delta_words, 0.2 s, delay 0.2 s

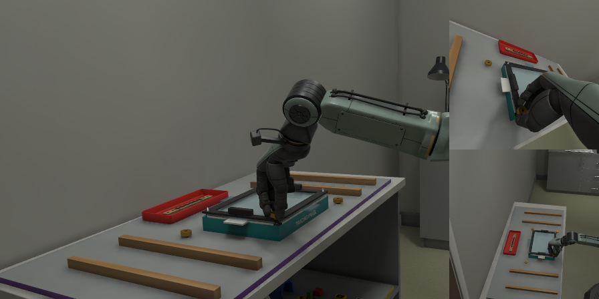R 91 291 1041, 0 100 0, -29 0 96, 19, tips 19 36 149, 31 73 150, 8 75 150, -13 48 80. Base. Camera 370, -1 15 99, 100 6 0

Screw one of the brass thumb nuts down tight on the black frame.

R down 1 cw 26 close 19t502517494i499493497m499493496r500500496 B500500500
